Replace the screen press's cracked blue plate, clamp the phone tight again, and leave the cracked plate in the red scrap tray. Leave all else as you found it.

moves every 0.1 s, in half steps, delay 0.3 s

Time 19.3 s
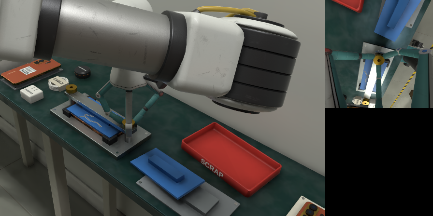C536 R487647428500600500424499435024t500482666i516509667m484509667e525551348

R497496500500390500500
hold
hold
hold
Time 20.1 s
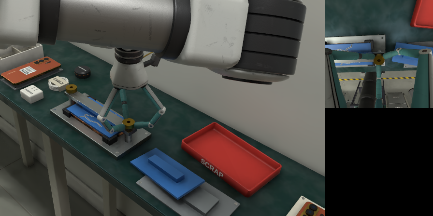C536 R487647428500600500528500404024t500482666i516509667m484509667e526544351

R497498500500548500500i501500500m499500500
R497498500500592500500t500499500i501501500m499501500
R497498500499626498500t500498500i501501500m498501500e499522486
R497498500499640498500t500497500i502502500
R497498500499644498500t500497499m498501499
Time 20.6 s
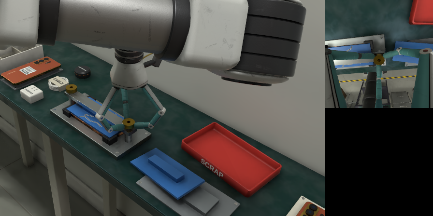C536 R487646428500600500515500401027t500480667i518509668m483510668e526545351

R497498500500646500500t500498500i502501500m498501500
R497498500500646500500m498501500
R497498500500648500500t500499501e494528487
R497498500500648500500
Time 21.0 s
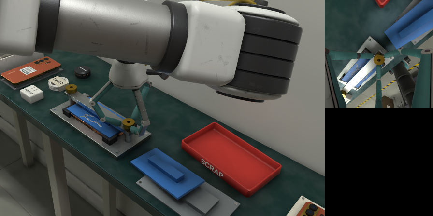C536 R487646428500600500434500425034t500477666i521511668m480511667e525550349

R497498500499648498500
R497498500500646500500
R497498500500646500500
R498498501500646500500e492528486
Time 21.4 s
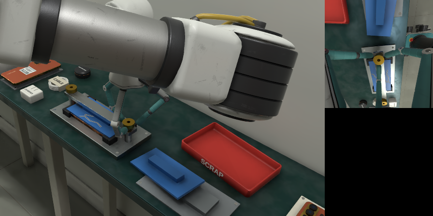C536 R487646428499600500401499488035t500476667i521512668m479512667e524554347

R497498500499648498500
R497498500499648498500
R497498500500648500500
R497498500500646500500e489532486
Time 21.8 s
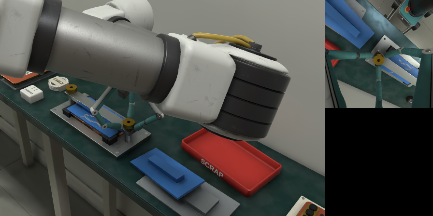C536 R487646428500600500431500572035t500476667i521512668m479512667e522560345

R497498500500646500500
R497498500500646500500
R497498500500648500500
R497498500500648500500e486534488
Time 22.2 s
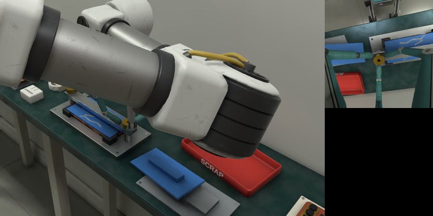C536 R487646428500600500496500600035t500476667i521512668m479512667e521565344

R497498500499648498500
R498498501499646498500
R498498501499646498500
R497498500500646500500e479536489
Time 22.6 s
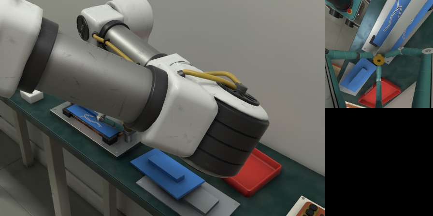C536 R487646428499600500571500570035t500476667i521512668m479512667e518571342

R497498500502640499500t500502501i497499500m502499500
R497498500502600499500t500504501i495498500m504498500
Rt500505500i495498500m504498500
Rt500505500i495497500m504497500
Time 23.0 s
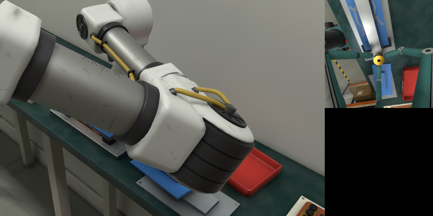C536 R487646428500600500600500496035t500476667i521512668m479512667e515577342

R497498500500496500500t500505500i500500499m500499500
R497498500500450500500t500503498i496498497m503498498
R497498500500402500500t500505496i492496495m507496496e521468501
R499498498499364498500
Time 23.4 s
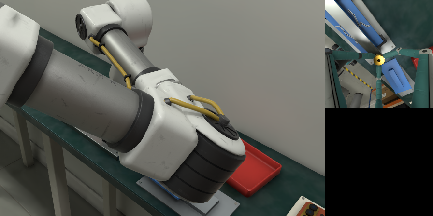C536 R487646428500600500593500463026t500481668i517509668m483510668e513580341

R497496500500348500500
R497496500500344500500m508497496
R497496500500342500500t500506497i493495496e524454504
R497496500500340500500t500507496i492494496m510496495
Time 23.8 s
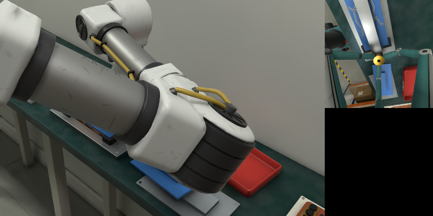C536 R487647428500600500597500526025t500482667i516510667m483509667e516575342

R497496500500340500500
R498496501500340500500
R497496500500342500500e517458505
R498496501500342500500i491494496
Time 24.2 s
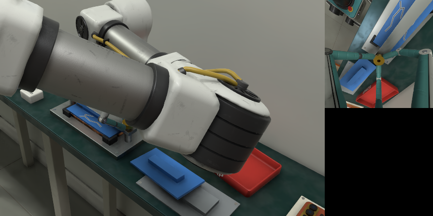C536 R487647428500600500550500587024t500482667i516509667m483509667e519570343

R498496501500340500500
R498496501500340500500
R497496500500340500500
R497496500500340500500e513460510
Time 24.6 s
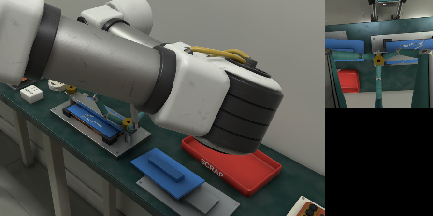C536 R487646428500600500464500593024t500482667i516509667m484509667e521564344

R496496501499340498500
R496496501499340498500
R496496501500342500500
R496496501500342500500
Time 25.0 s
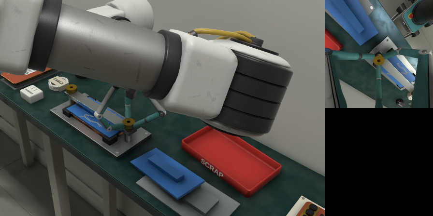C536 R487646428500600500405499530024t500482666i516509667m484509667e523558345

R496496501500340500500e507464509
R496496501500340500500
R496496501500340500500
R497496500502340499500
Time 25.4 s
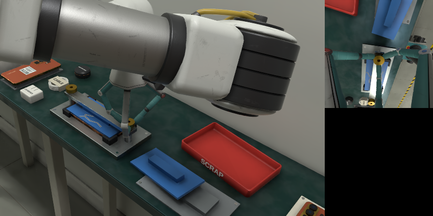C536 R487646428500600500417500445024t500482667i516509667m484509667e525552348

R497496500502348499500e505466509
R497496500500390500500
hold
R497496500500476500500
